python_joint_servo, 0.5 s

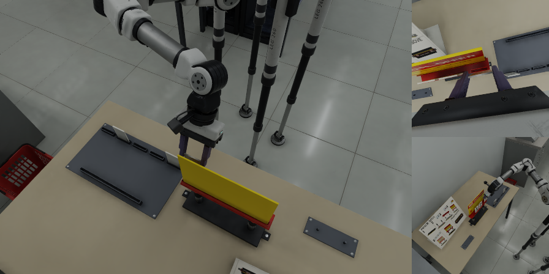R joints 13 105 -91 112 -100 79 -99, 656 351 242, 39 15 -91, 36 -93 0, 51. Torso joints 666. Base. Camera 833 645 869, -33 -43 -84, -76 64 -3
arm.servo_j([0.222, 1.841, -1.588, 1.950, -1.750, 1.374, -1.726])
arm.gripper.move(0.051)
torso.move(0.666)
base.move(0.000, 0.000, 0.000)

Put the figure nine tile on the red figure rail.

arm.servo_j([0.188, 1.833, -1.604, 1.915, -1.763, 1.367, -1.728])
arm.gripper.move(0.046)
